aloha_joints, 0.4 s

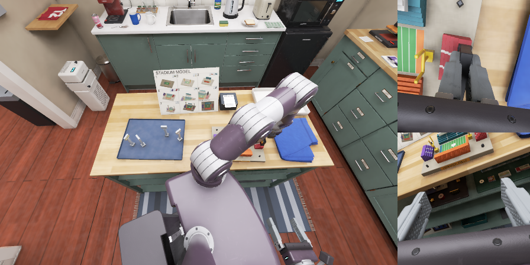R joints 31 53 24 139 -86 -63 153, 250 -88 194, 29 87 -39, 90 -38 -19, 94. L joints 12 55 11 92 153 -18 79, 480 299 97, 8 17 -98, 91 -42 0, 13. Torso joints 838. Base. Head 67 60. Camera -49 45 862, 20 47 -86, 92 -38 0
[0.202, 0.962, 0.195, 1.609, 2.667, -0.311, 1.379, 0.14, 0.546, 0.930, 0.413, 2.427, -1.494, -1.104, 2.662, 1.00, 0.838, 0.000, 0.000, 0.000, 1.177, 1.045]

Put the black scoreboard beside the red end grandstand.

[0.200, 0.959, 0.200, 1.611, 2.654, -0.305, 1.393, 0.41, 0.547, 0.931, 0.413, 2.427, -1.494, -1.104, 2.662, 1.00, 0.838, 0.000, 0.000, 0.000, 1.175, 1.046]
